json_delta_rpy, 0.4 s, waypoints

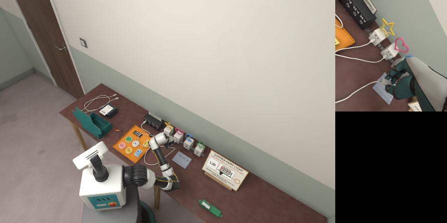R 370 -407 189, -20 -8 -98, 84 -53 -13, 5, tips 14 37 124, 24 57 126, 5 57 125, -10 43 56, -22 42 51. Base. Camera -482 -241 1617, 64 -11 -76, -12 -99 4

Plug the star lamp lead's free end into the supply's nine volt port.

{"arm": {"position": {"x": -6.2, "y": -13.3, "z": 69.6}, "rotation": {"roll": -9.8, "pitch": -20.8, "yaw": -16.7}, "grip": 0.00, "thumb": {"thumb_x": 4.3, "thumb_y": 26.5, "thumb_z": -11.7}, "index": {"index_x": -3.1, "index_y": -15.0, "index_z": -6.1}, "middle": {"middle_x": -0.3, "middle_y": -12.1, "middle_z": -6.1}, "ring": {"ring_x": -0.1, "ring_y": 0.3, "ring_z": -0.2}, "little": {"little_x": 0.4, "little_y": 0.0, "little_z": 0.0}}}
